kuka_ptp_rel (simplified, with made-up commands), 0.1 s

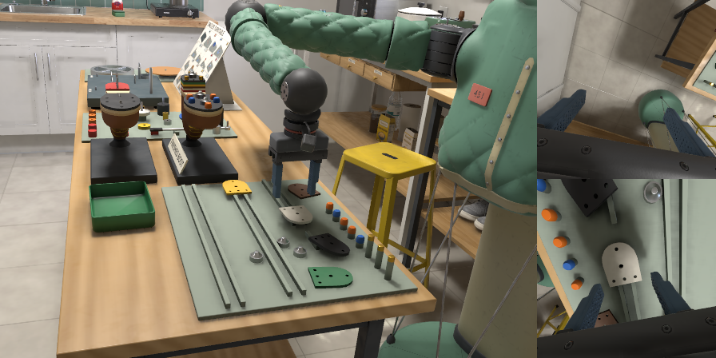R joints 95 38 -100 121 -90 82 0, 623 -56 872, 0 -1 -100, 99 -11 0, 67. L joints 4 110 11 114 114 -94 26, 564 563 1156, 0 0 -100, 0 -100 0, 110. Torso joints 568. Base. Camera 1142 788 1306, -44 -81 -39, -89 45 7

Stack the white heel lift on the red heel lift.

R: PTP_REL {A1 -0.26, A2 -0.40, A3 -0.09, A4 -0.11, A5 -0.29, A6 -0.13, A7 0.32}
